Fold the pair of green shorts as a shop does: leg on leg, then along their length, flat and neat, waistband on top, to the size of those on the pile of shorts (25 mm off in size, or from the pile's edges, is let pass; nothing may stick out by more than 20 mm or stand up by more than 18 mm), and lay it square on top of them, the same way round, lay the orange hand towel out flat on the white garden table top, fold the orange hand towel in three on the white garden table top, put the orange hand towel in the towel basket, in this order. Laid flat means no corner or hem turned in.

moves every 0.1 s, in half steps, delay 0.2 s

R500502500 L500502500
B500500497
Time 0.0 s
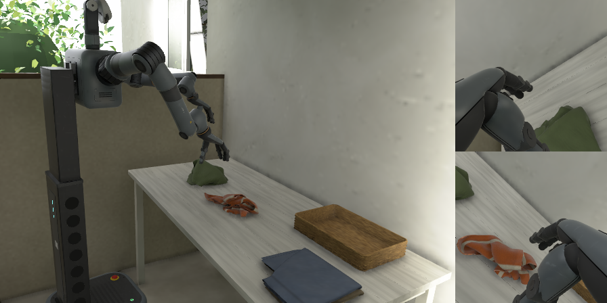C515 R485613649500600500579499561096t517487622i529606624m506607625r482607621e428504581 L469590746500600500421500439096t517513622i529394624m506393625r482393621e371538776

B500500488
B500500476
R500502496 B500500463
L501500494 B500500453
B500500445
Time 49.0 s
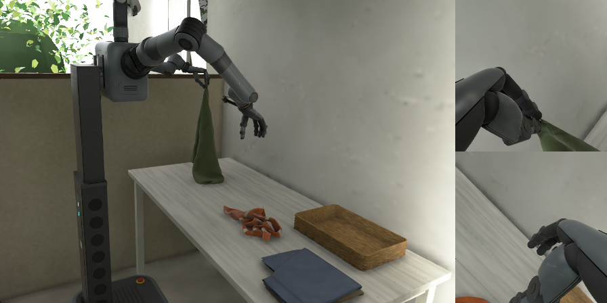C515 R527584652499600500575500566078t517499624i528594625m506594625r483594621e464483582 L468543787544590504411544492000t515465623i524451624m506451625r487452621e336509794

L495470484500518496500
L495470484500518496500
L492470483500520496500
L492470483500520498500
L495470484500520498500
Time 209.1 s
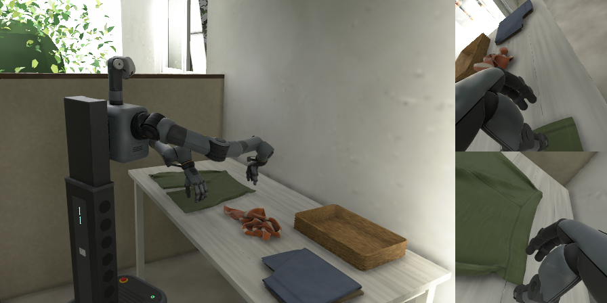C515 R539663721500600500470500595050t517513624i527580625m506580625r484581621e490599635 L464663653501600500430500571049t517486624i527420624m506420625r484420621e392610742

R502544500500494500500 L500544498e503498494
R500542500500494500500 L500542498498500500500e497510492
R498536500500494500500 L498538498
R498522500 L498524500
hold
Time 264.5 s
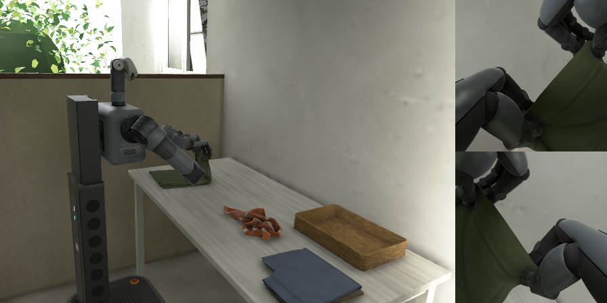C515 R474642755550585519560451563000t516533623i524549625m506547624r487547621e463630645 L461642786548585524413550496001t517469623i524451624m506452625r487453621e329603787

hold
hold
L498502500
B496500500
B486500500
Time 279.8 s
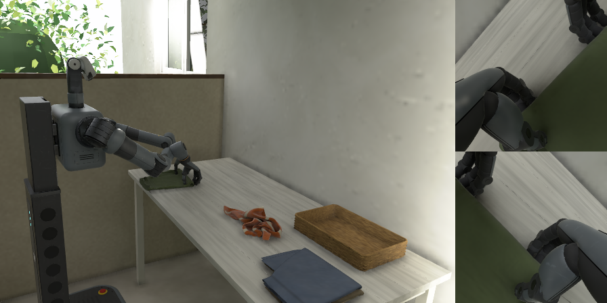C515 R452676742488599493583514554040t517517624i526573625m506573625r485573621e421621643 L436677782487599497403487480039t517482624i526427625m506427625r485427621e333606762

R500508500t503532489i499482494m500489497r500495500 L498510502t502472493i499517496m500508498r501507500
Rt501515495i499490497m500493499r501493500 Lt503472491i499517495m500509497r501507500
Rt501506499i500494499m500496500 Lt502485496i499509498m500505499r500505500
R502510500t500500501i500497501m500497501r501494500 Lt501497500i500503500r500505500
Rt500499501r500495499 L500510500t500502502i500501501m500501501
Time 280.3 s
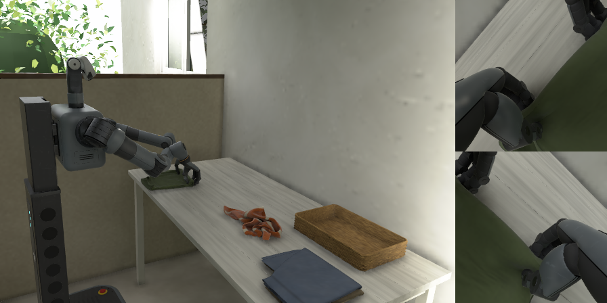C515 R452676742489599493583514554007t518537620i525559622m506563623r486564621e421621643 L435677782487599497403487480012t517466621i525440622m506435623r486435621e333606762

Rt499498501i500497500r500495499 Lt500503502i500501501r500504500
Rt499497501i500497500r500496499 L498512500t500503501
Rt499497501i500498500m500498500 Lt500503501m500502500r500503500
Rt499496501i500499500m500499500 Lt500503501r500503500
Rt499497502r500498500 Lt500504501i500501500
Rt499497502 Lm500501500
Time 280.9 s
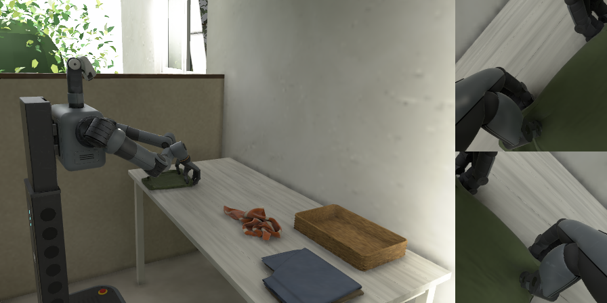C515 R452676743489599493583513554011t518533622i525560624m506561624r487557621e421621643 L436677782487599498403487480013t517467622i525439624m506437624r486441621e333606762

Rt499497501i500499500 Lt500504501
Rm500499500r500498500
hold
hold
L496510500
hold
Lt500503501i500501500
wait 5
L496512502
hold
hold
hold
hold
Rt500503500i500496499m500497500 Lt500498500i500503499m500502500
Rt501514496i499490496m500494498 Lt501486497i499510497m500505499
Rt503527490i499483493m500491496 L498510500t503474490i499517493m500509497r500501500
R500510500t504533485i498480491m500489495r500498499 Lt504467485i498520491m500511495r500502500
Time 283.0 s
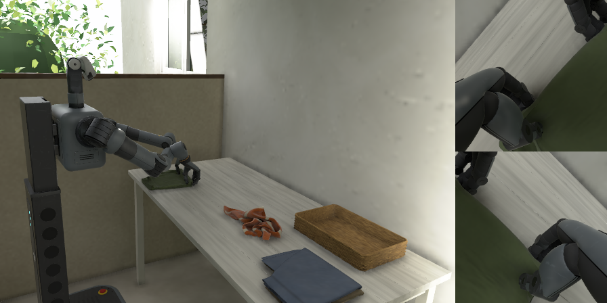C515 R452676743488599493583513554012t518531622i525560625m506561625r487555621e421621643 L436677782487599498403487480014t517469622i525439625m506437624r486443621e333606762

Lt504468485i498519492m500510496r500503500
Rt504532485i498481492m500490496 L500512502
Rm500489496r500496499 Lm500509497r500503499
Rt504532484i498480491r500495499 Lt505469485i498521491m500511496r500504499
Rt504533484i498479491m500488495
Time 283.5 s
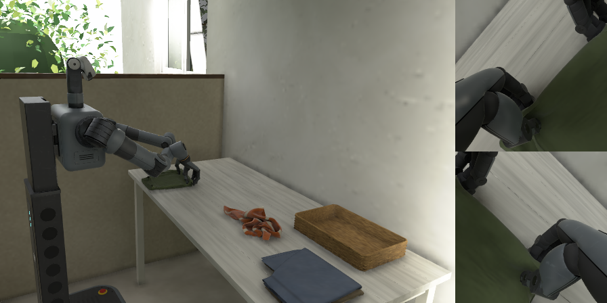C515 R452676743489599493583513554006t517535622i524557624m506557624r487556622e421621643 L435676782487599498403487480005t517463621i524442624m506441623r487444622e333606762

Rr500495499
Rm500488495r501492497 Lt505468484i498522490m500511495r500503499
Rt505535484i498478490m500488495
Rt505535483r501492497
Rm500488495
Ri498477489 L500512502
R500508500m500488494 L500508502t505467484
R498498500t504536482m500488494 L500498500498500502500
R498486500498500500500m500488494r500494497 L500484500r500503500
R496478500 L498474500m500512496
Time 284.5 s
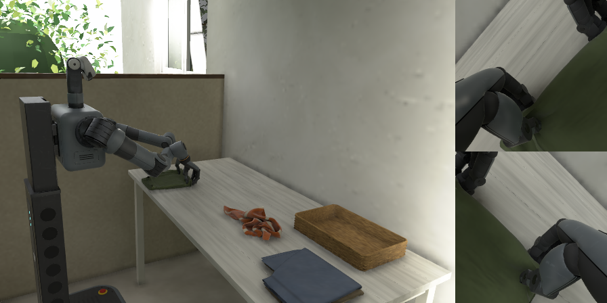C515 R452676743489599493583513554005t518534623i524556625m506555625r487552621e421621643 L436676782487599498403487480004t517464622i524443624m506443624r487446621e333606762

R492470499500500498500 L496470498500500498500i498523490m500512495
R488468497502500496500 L493466495500500496500r500503499
R484468496504500496500 L487466495502500496500t505467483r500503499
R481470494504500496500 L483470494502500496500i498523489m500512494r500504499
R479472492504500496500m500488494 L481470490499500494500t505466483
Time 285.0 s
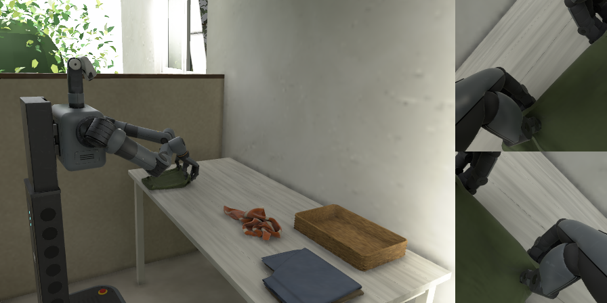C515 R450669742490599493583512554004t518534623i524555625m506555624r487551621e422621642 L435669781488599497403487480004t517463622i524443625m506443624r487447622e330603764

R477472490502500496500 L477470488499500494500
R475474488502500496500 L473474488502500496500
R473476488504500496500i498477489 L471476489502500496500m500513495
R473480488 L471478487500500496500
R475482488502500496500 L471482487500500496500
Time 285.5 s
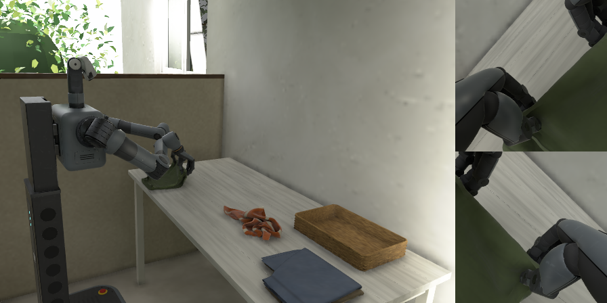C515 R444660740494600496583507555004t518534623i524556625m506555624r487551621e423623638 L429661779493600498402492480004t517463622i524443625m506443624r487448622e320600766

R477486490e505502489 L475486490500500496500i498524489m500513494
R487494493 L485494493t505465483
Rt504537482
L502502500r500504499
Lt505465482i498525489m500514494
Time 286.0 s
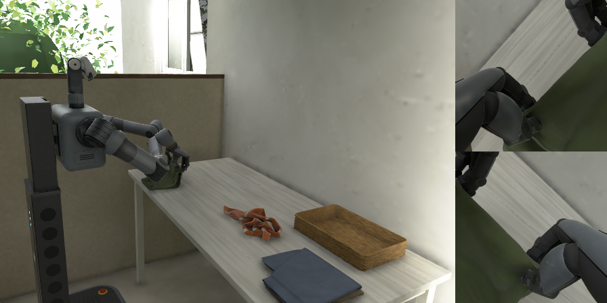C515 R438656738497600498584503555004t518534623i524555625m506555624r487551621e424624635 L423656776496600499402496480004t517463622i524443625m506443625r487448622e311597767

Ri498476489m500487494
Li498525488m500514493
Lt505464482i498525488m500514493r500504498
Rt505538481i498475488
Rm500487493 Li498525488
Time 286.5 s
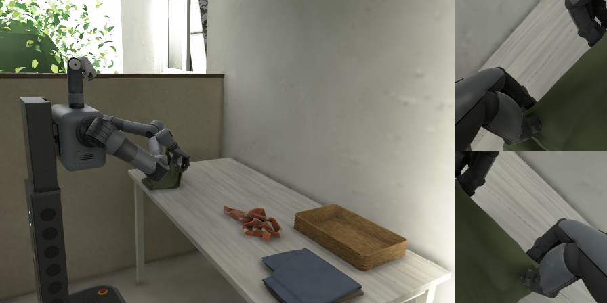C515 R439656737497600497584504555004t518535623i524555625m506555625r487551621e424624635 L423656776496600498402496480003t517463623i524443626m506443626r487448623e311597767

R498496498 L500496500t505463481e502488502
R498484498e500484498 L500484500e500476502
R500470500e500470498 L500470500e500468500
R500458500e500460500 L498460498e500460500
R500450498e502456500 L498450498e498454500
R500454500e502458500 L500452500e500456500
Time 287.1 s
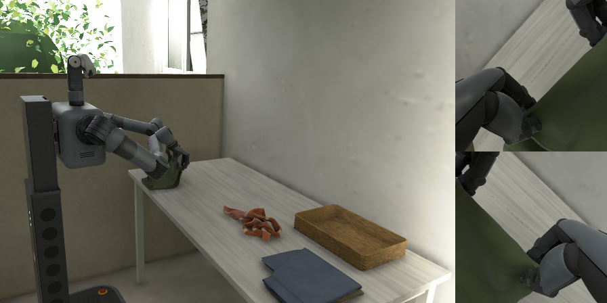C515 R439652738497600497584504555004t518534623i524555625m506555625r487551621e424620635 L423652776496600498402496480003t517464623i524444626m506443625r487449622e311592768

R500462500e500462500 L500462500e502462500
R500464500m500486494e500462500 L500466500e500462500
R500464500e500462498 L500464500e500462500
R500464500e500462498 L500462500e500462500
R500462498i498475488m500486493e500462498 L500462498e500462500
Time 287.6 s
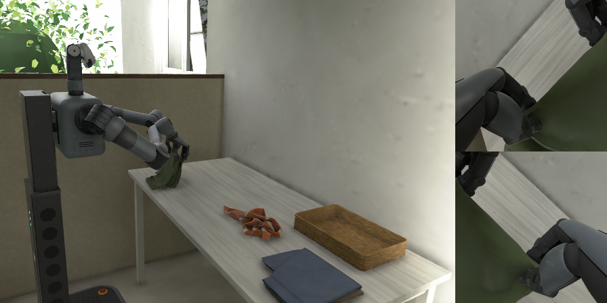C515 R439640737497600497584504555004t518534623i524555625m506554625r487551621e424609635 L423640776496600498402496480003t517464623i524444626m506443625r487449622e311581768

R500462498t505539481e500460498 L500462498e500460500
R500460500e500458498 L500460498e500458500
R500468500e500460498 L500468500e500462500
R500480500t505540480i498475488e498470498 L500480500e502472498
Re498486498
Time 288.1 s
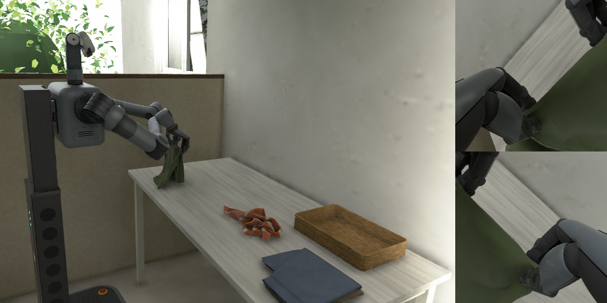C515 R439629737497600497584504555004t518534624i524555626m506554626r487550621e424598635 L423629776496600498402496480003t517464623i524444626m506444625r487449622e311570768

Ri498474488
Rm500485493
hold
R498498498
Rt505541479i498474487m500485492
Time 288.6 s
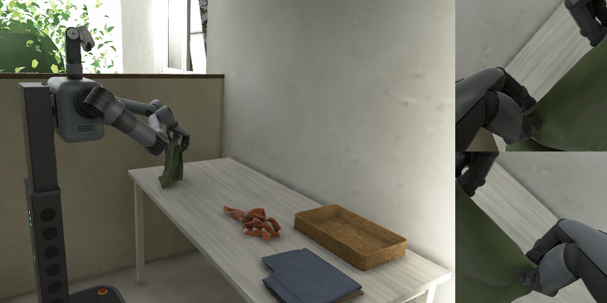C515 R439626738497600497584504555003t517534624i524554626m506554626r487550621e424594635 L423626776496600498402496480003t517464623i524444626m506443625r487449622e311566768

hold
hold
hold
hold
hold
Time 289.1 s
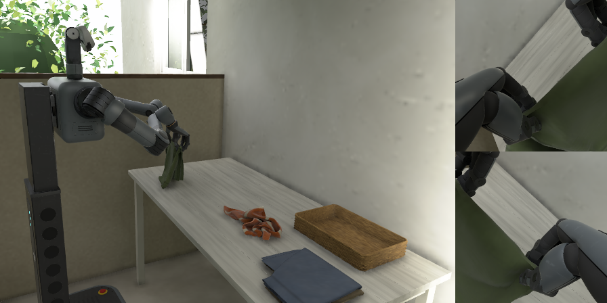C515 R439626737497600497584504555003t517533624i524554626m506553626r487550621e424594635 L423626776496600498402496480003t517464623i524444626m506443625r487449622e311566768

R492482499 L492480499
R486464497502500498500 L486462497502500498500
R482454496 L482454496
R481454494502500498500 L479452494
R483456494 L483452494500500498500
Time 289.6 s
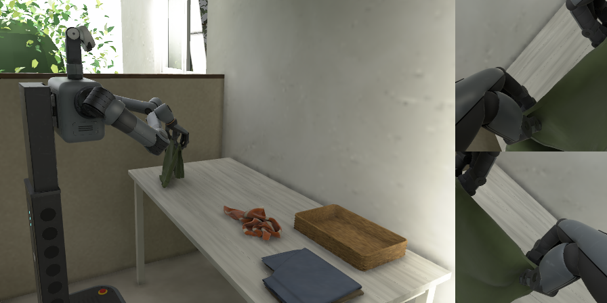C515 R437622737498600498584503555003t517533624i524554626m506553626r487550621e424594635 L422622776497600499402497480003t517463623i524444626m506444625r487449622e309564768

R485460491 L485458491502500498500
R483464490502500498500 L483466490502500498500
R483468490 L481470488500500498500
R485476485500498498500 L482476484500498498500
R488484481500496498500 L484486477500496498500
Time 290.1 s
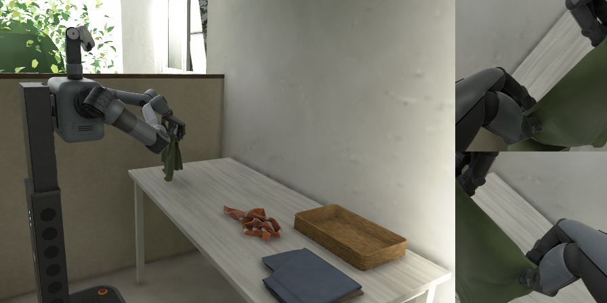C515 R433610735499600500584501555003t517533624i524554626m506553626r487550621e425592636 L417610774499600500402499480003t517463623i524444626m506443625r487449622e303557768

R497492472502494500500e512502475 L493490467500494498500
R506492461502494500500 L500492454500494500500
R513494449500494500500 L507494443500494500500
R517496442500492500500 L510494437500494500500
R519496442500492500500 L510494437500494500500
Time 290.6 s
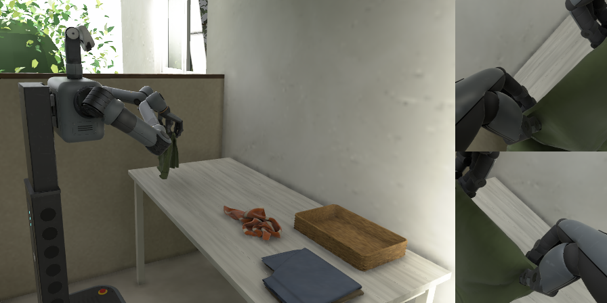C515 R431606729501600501581499558003t517533624i524554626m506553626r487550620e427593631 L414606766501600500403501476003t517463623i524444626m506443625r487449622e300555768

R521496442500494500500 L508496437500494498500
R517498446500494500500 L507500441500494498500
R513500451500494498500 L505500447502494500500
R512500453500494498500 L503500449502494500500e524510502
R512500455500494500500e505500449 L503500451500494498500e524512500
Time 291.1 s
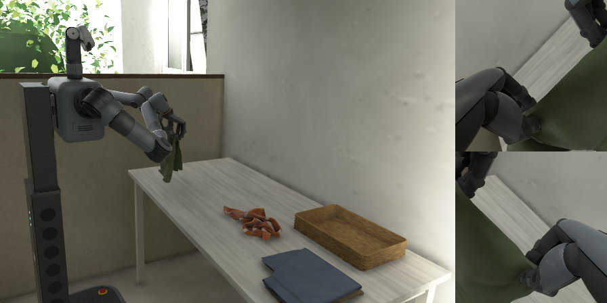C515 R436605713501600502577498563003t517533624i524554626m506553626r487550620e429596615 L417604749502600501405502470003t517463623i524444626m506443625r487449622e305560768

R512500457500494500500 L504500453500494498500
R510500457500494500500 L502502454500494500500
R510502459500494500500 L502502456500494500500
R508500461500494500500 L502500458500494500500
R509500463500496500500 L502500462500496500500
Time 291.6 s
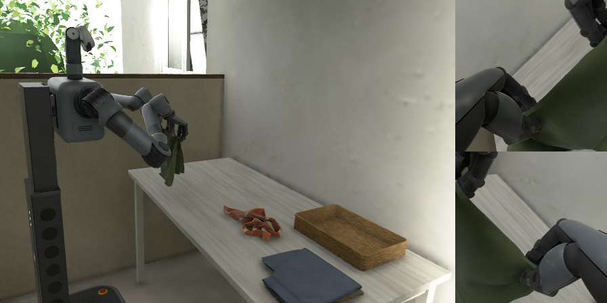C515 R440604701502600502573497568003t518534624i524554626m506553626r487550620e430597601 L418604736503600502407503465003t516463623i524444626m506443625r487449622e312565768

R507502469500496500500 L503500468500496500500
R504502482 L500500480
R501500494
hold
L500502502
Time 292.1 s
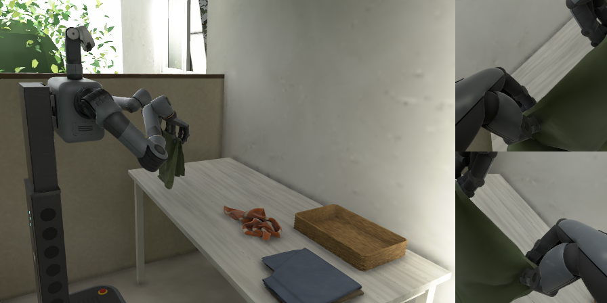C515 R442604692502600503571496571003t518534624i524554626m506553626r487550620e428597592 L419604727503600502408503461003t516463623i524444626m506443625r487448622e319569767

hold
hold
hold
hold
hold
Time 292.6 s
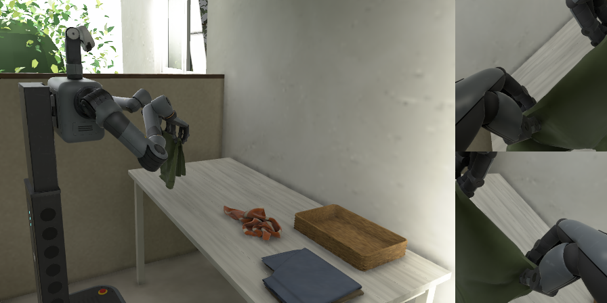C515 R442604692502600503571496571003t518534624i524554626m506553626r487550620e428597592 L419604727503600502408503461003t516463623i524444626m506443625r487448622e319569767

hold
hold
hold
hold
hold
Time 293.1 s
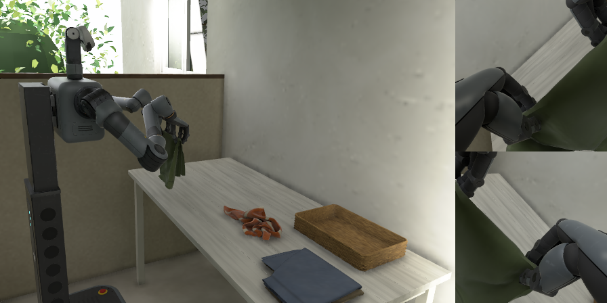C515 R442604692502600503571496571003t518534624i524554626m506553626r487550620e428597592 L419604727503600502408503461003t516463623i524444626m506443625r487448622e319569767

hold
hold
hold
hold
hold
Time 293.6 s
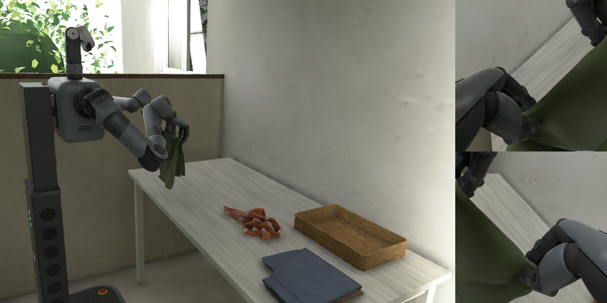C515 R442604692502600503571496571003t518534624i524554626m506553626r487550620e428597592 L419604727503600502408503461003t516463623i524444626m506443625r487448622e319569767

hold
hold
hold
hold
hold
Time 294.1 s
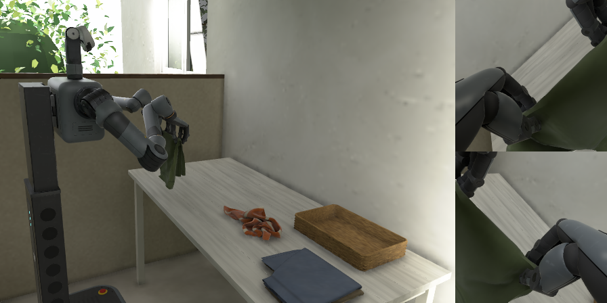C515 R442604692502600503571496571003t518534624i524554626m506553626r487550620e428597592 L419604727503600502408503461003t516463623i524444626m506443625r487448622e319569767

hold
hold
hold
hold
hold
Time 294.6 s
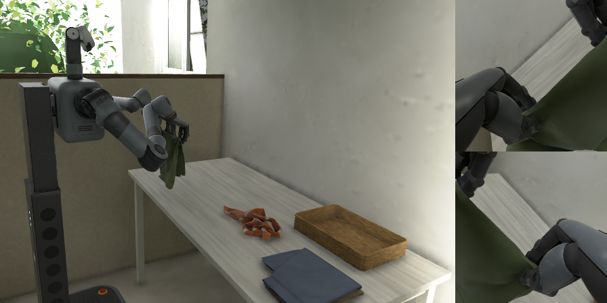C515 R442604692502600503571496571003t518534624i524554626m506553626r487550620e428597592 L419604727503600502408503461003t516463623i524444626m506443625r487448622e319569767

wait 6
B500500499
B500500495
B500500488
B500500480
L500500498 B500500474
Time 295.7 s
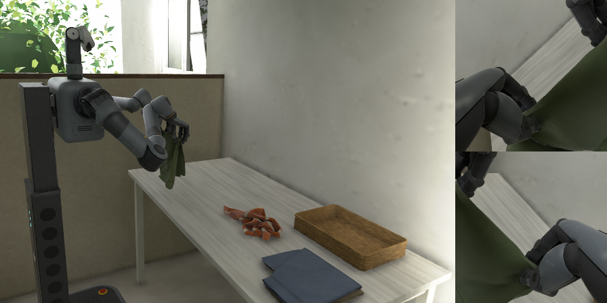C515 R442604692502600503571496570003t518534624i524554626m506553626r487550620e428597591 L419604726503600502408503462003t516463623i524444626m506443625r487448622e319569767

B500500468
L502500498 B500500463
R500500498 L500500498 B500500457
B500500452
R500502498 B500500447
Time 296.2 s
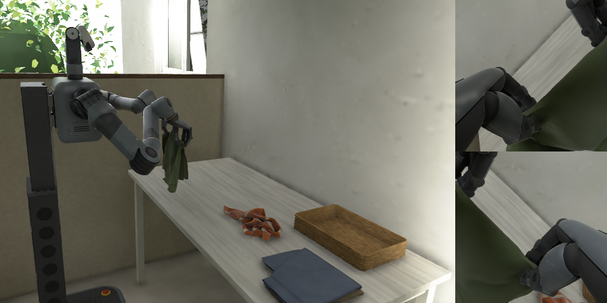C515 R448604678503600502579496561003t518534624i524554626m506553626r487550620e423597581 L429604715503600501404503473003t516463623i524444626m506443625r487448622e333569767

B500500443
B500500438
R500500498 L500500498i498526488 B500500433
B500500429
B500500426
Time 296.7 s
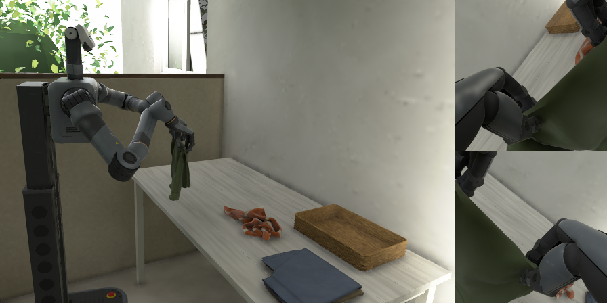C515 R453604650503600502590496543003t517533624i524554626m506553626r487550620e408597562 L443604691503600501400503494003t517463623i524443626m506443625r487449622e359569763

Lm500515493 B500500423
B500500421
B500500418
L498502498t505463481 B500500417
R498500498 B500500416
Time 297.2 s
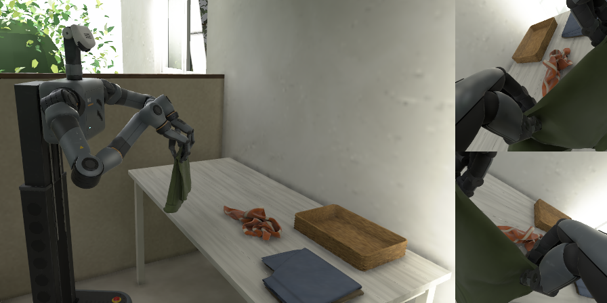C515 R451604613503600501599496515003t517533624i524554626m506553626r487550620e383597542 L453604655503600500403503523003t517463623i524443626m506444626r487449622e393569748

B500500415
B500500416
B500500416
Li498527487 B500500417
B500500419
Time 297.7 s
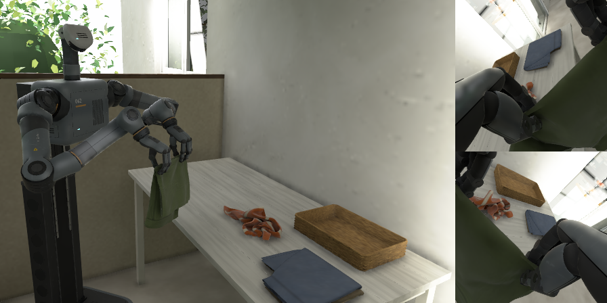C515 R436604575504600500598496483003t516533624i524553626m506553626r487550621e349597529 L451604614503600499415503553003t518463623i524443626m506444626r487449622e424569722

B500500420
B500500423
B500500426
B500500430
R500502502 L500500502 B500500434
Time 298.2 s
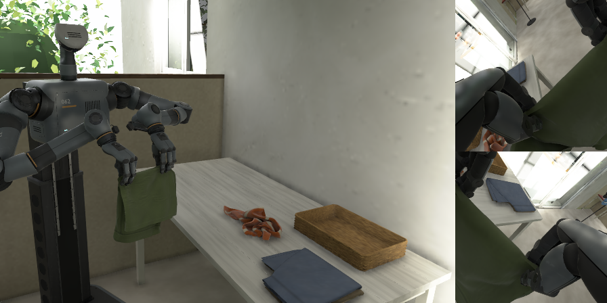C515 R412604545503600499589496454003t515533624i524553626m506554626r487551621e315597528 L438604578502600498435503576003t519463623i524443626m506444626r487450622e445569688

B500500438
B500500442
B500500447
R500500502 B500500452
L500500502 B500500459
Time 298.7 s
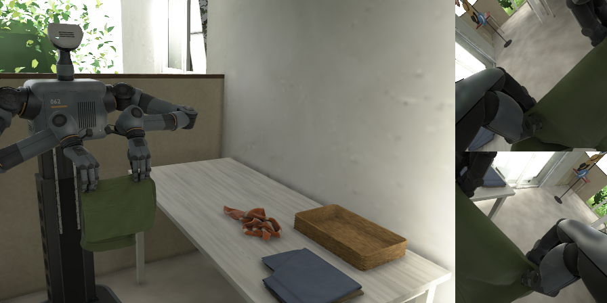C515 R387604528503600498575496434003t515534624i524553626m506554626r487551621e288597534 L420604553502600497455503589002t519463623i524443626m506444626r487450622e453569658

B500500465
L502500502 B500500471
B500500476
B500500483
R502500502 L502500502 B500500489
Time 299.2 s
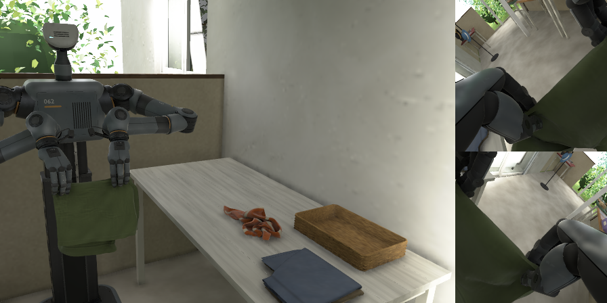C515 R371604520503600497565496424003t515534624i524553626m506554626r487551621e272597541 L407604541502600497468503595002t519462623i524443626m506444626r487450622e454569638

hold
B502500499
L500502502 B507500501
L500502500 B512500501
B517500501
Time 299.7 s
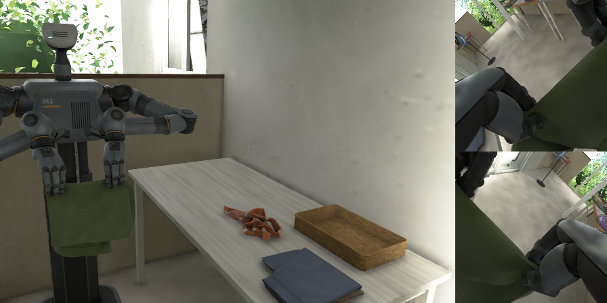C515 R368604519503600497563496423003t515534624i524553626m506554626r487551621e269597543 L405604539502600497470503595002t519462623i524443626m506444626r487450622e455569634

B521500500
B526500500
B531500500
R500502500 B536500500
B540500500
